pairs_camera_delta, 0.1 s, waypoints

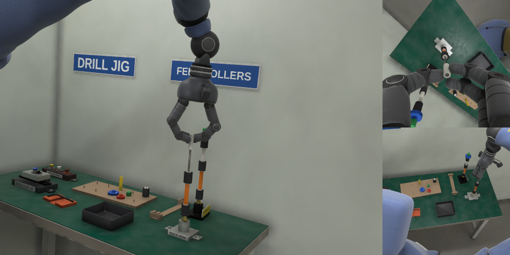R -2 38 1024, -14 98 16, -97 -11 -21, 3, tips 0 -14 158, 15 13 161, -15 9 159. Camera 441, 9 -99 -13

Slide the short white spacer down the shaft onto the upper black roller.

position x=-5 y=+40 z=+7 rotation rx=+0.2 ry=+0.0 rz=-0.1 grip=-3 thumb thumb_x=+0 thumb_y=+2 thumb_z=-1 index index_x=+0 index_y=-4 index_z=-2 middle middle_x=+0 middle_y=+0 middle_z=+0
